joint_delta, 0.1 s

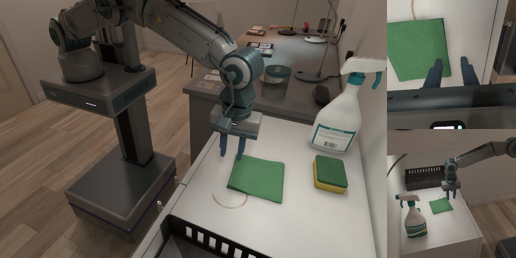R joints -72 64 10 48 -10 68 76, 231 674 855, 0 0 -100, 8 -100 0, 31. Torso joints 491. Camera 666 776 1255, -73 -35 -59, -43 91 -1

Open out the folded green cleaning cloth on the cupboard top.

R497522500469499509493500
